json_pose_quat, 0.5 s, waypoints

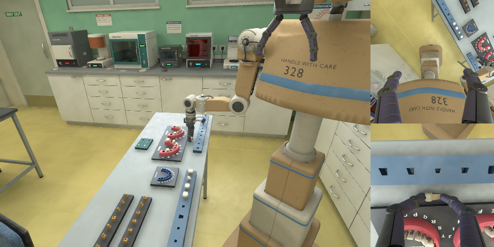R 122 -558 15, 1 0 -100, 86 51 1, 30, tips 0 -22 146, 0 24 146. L 281 -43 576, 0 0 -100, 0 -100 0, 126, tips 0 75 146, 0 -74 147. Base. Camera 899 184 679, -62 -63 -46, -70 71 -3
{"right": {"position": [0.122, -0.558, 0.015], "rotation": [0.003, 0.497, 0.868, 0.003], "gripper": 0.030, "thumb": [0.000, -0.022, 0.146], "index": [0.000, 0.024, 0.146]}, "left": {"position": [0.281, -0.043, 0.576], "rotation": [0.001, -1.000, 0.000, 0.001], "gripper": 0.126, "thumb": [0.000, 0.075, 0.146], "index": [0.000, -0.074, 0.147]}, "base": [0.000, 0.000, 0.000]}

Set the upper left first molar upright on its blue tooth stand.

{"right": {"position": [-0.026, -0.660, 0.014], "rotation": [0.000, 0.521, 0.854, 0.001], "gripper": 0.015, "thumb": [0.000, -0.019, 0.145], "index": [0.000, 0.017, 0.144]}, "left": {"position": [0.281, -0.043, 0.575], "rotation": [0.002, -1.000, 0.000, 0.001]}}
